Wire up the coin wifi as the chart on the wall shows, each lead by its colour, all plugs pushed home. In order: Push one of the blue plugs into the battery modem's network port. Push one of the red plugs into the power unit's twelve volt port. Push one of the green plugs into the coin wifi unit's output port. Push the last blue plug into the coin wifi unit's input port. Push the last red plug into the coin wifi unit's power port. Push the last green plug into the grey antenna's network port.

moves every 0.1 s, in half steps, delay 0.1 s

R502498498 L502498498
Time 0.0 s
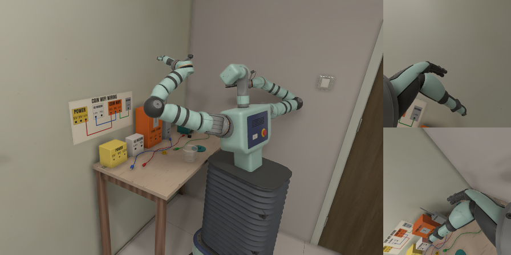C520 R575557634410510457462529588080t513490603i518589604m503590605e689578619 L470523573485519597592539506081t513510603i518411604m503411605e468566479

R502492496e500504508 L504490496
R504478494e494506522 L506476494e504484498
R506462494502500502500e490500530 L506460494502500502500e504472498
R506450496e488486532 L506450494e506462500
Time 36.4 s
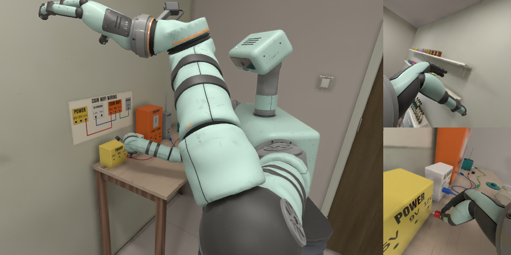C520 R428650524453585525547500588000t513532604i515547605m505538553e511623484 L454498352421519558560538570081t513510603i518411604m503411605e522543287

Ri500493497
R502498500
hold
hold
hold
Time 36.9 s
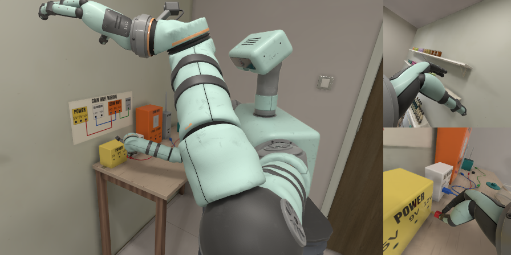C520 R428650524453585525547500588000t513532604i514547605m505538553e511623484 L454498352421519558560538570081t513510603i518411604m503411605e522543287

hold
R504496502500504502500
R506496504500508500500e492494502
R506496506500510500500
R504498506500510500500
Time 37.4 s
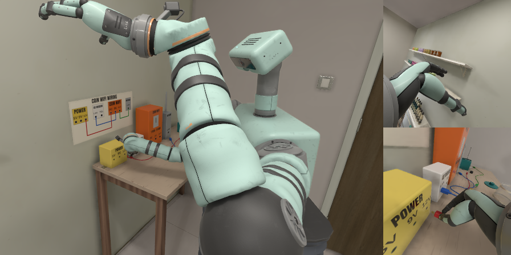C520 R428649525454585527550500587000t513532604i514547605m505538553e510623484 L454498352421519558560538570081t513510603i518411604m503411605e522543287

R504498502
R504496500500502500500
R502496500
hold
hold
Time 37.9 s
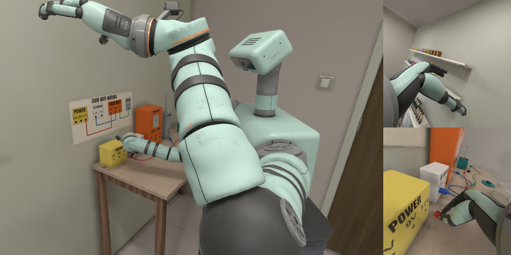C520 R429650525455585528553500585000t513532604i514547605m505538553e509622484 L454498352421519558560538570081t513510603i518411604m503411605e522543287

R496496504
R490494506
R488494506
R490496506
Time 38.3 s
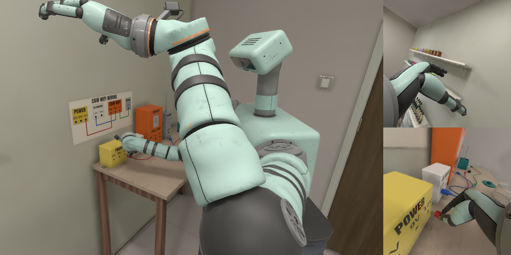C520 R427649526455585528553500585000t513532604i514547605m505538553e508621484 L454498352421519558560538570081t513510603i518411604m503411605e522543287

R494498504
R496496504
R496496504t500506499i501491497
R496498504t501508498i502489496
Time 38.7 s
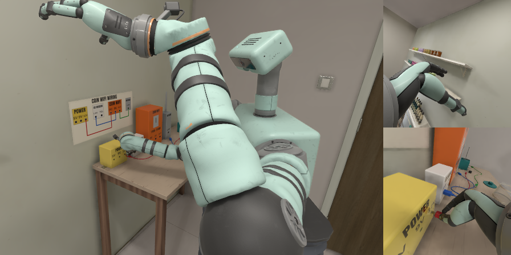C520 R425649527455585528553500585000t513532603i513547605m505538553e506619485 L455498352421519558560538570081t513510603i518411604m503411605e522543287

Rt502510497i502487495
Rt503511496i503485493
Rt504512495i503483492
Rt504513495i504481491
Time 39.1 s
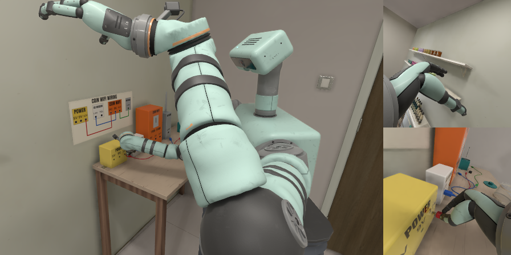C520 R425649527455585528553500585000t511534603i514548605m505538553e505619485 L454498352421519558560538570081t513510603i518411604m503411605e522543287

Rt503514494i501483492
hold
Rt503511496i501484493
Rt503508497i495487494
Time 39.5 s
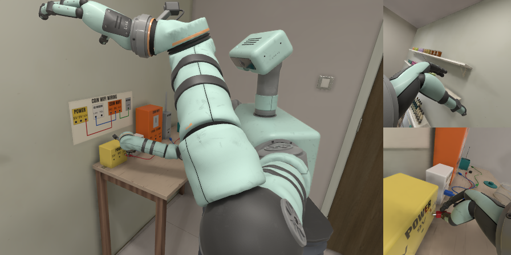C520 R424649527455585528553500585000t510537602i522547605m505538553e505618485 L454498352421519558560538570081t513510603i518411604m503411605e522543287

Rt503501500i493494497
hold
R506496498
R508498496t501503499
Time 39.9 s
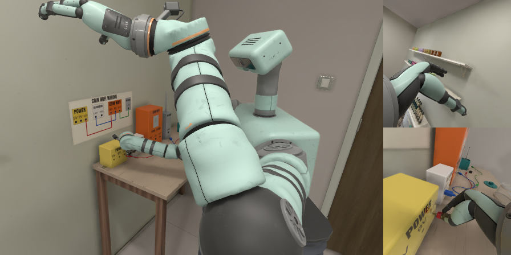C520 R425649527455585528553500585000t511535603i514549605m505538553e505619485 L454498352421519558560538570081t513510603i518411604m503411605e522543287

R510498496t500504499
R510496498
R510496498
R508496496t499506498
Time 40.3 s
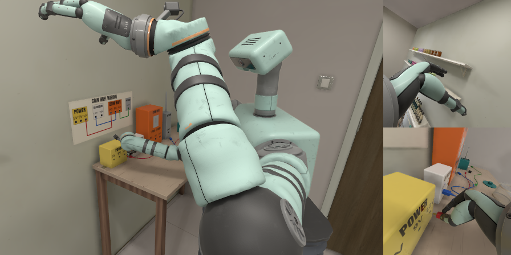C520 R426649526455585528553500585000t510533603i514549605m505538553e507620484 L454498352421519558560538570081t513510603i518411604m503411605e522543287

R508498496
hold
hold
hold
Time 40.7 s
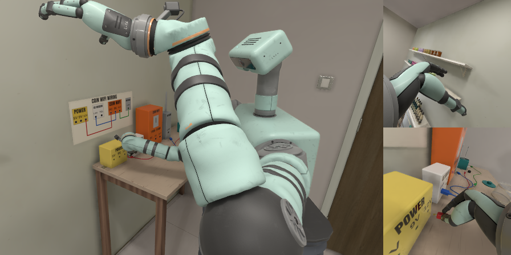C520 R427649525455585528553500585000t508534603i514549605m505538553e508621484 L454498352421519558560538570081t513510603i518411604m503411605e522543287

R498498506
R494498512
R492498512
R492496508
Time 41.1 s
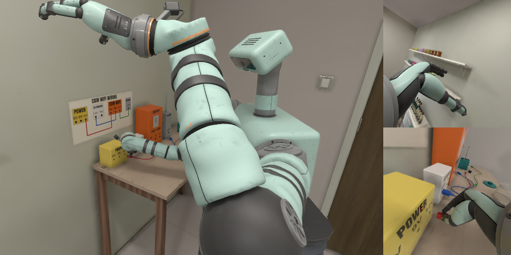C520 R426650527455585528553500585000t508534603i514549605m505538553e507620484 L454498352421519558560538570081t513510603i518411604m503411605e522543287

R494496504
R496496504
R496498504
R496498502t502506498i502491497
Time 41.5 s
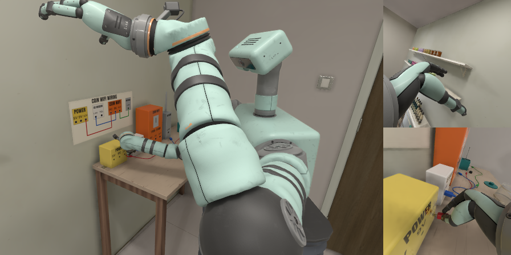C520 R424649528455585529553500585000t508534603i513549605m505538553e505618485 L454498352421519558560538570081t513510603i518411604m503411605e522543287

hold
Rt503507498i502489496
Rt503508497i501487495
R500498502t503510496i501485494
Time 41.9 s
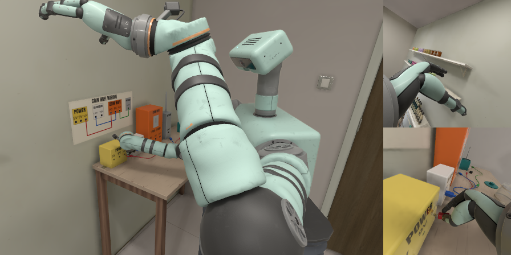C520 R424649528455585529553500585000t507535602i514549605m505538553e505618485 L454498352421519558560538570081t513510603i518411604m503411605e522543287

Rt503511496i502483493
Rt503509497i503484493
Rt503506498i503486494
R504498498t504502500i502491497
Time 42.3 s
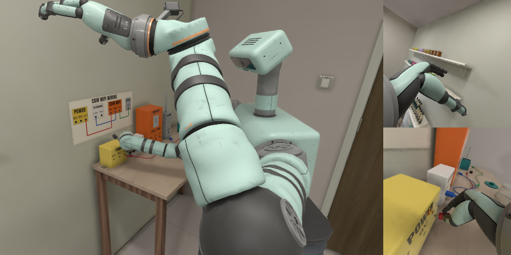C520 R424650528455585528553500585000t506536602i513549605m505538553e505618486 L454498352421519558560538570081t513510603i518411604m503411605e522543287

R512498494500494502500
R522496490500488504500
R526498490500478506500
R524500492500468508500e560534532
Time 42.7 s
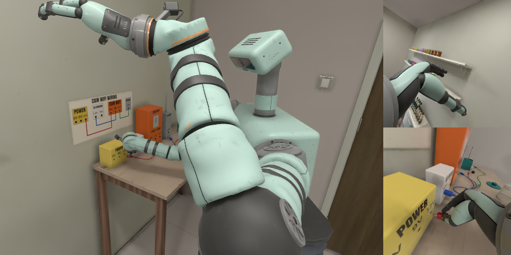C520 R426650527452584525547501588000t508534603i514548605m505538553e509621486 L454498352421519558560538570081t513510603i518411604m503411605e522543287

R520500494500464508500t501507498i501491497e560526542
R516502494500464508500t501509497i501489496e558520542
R516502494500464508500t501511496i502487495
R514502496500464508500t501512495i502485494
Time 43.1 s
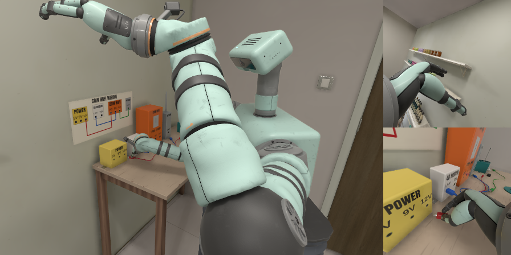C520 R430650525442581511522503598000t508534603i514549605m505538553e522628494 L455498352421519558560538570081t513510603i518411604m503411605e522543287

R514504496500464508500t502513494i502483492
R512506496500464510500t502513494i501483492
R512506496500464510500t508512496i501482492e548488552
R512508498500464508500e544480554
